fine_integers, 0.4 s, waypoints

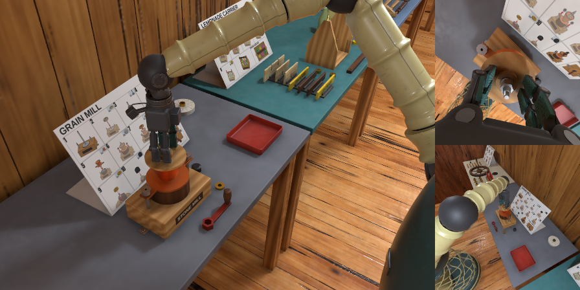R 797 -107 224, 0 1 -100, 17 -98 -1, 56. Base. Camera 398 615 903, 25 -73 -63, -95 -33 0
79734,-10697,22369,-31236,-2748,55,5554,0,0,0

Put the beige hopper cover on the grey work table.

79698,-10662,22137,-31238,-2753,47,5551,1,3,1
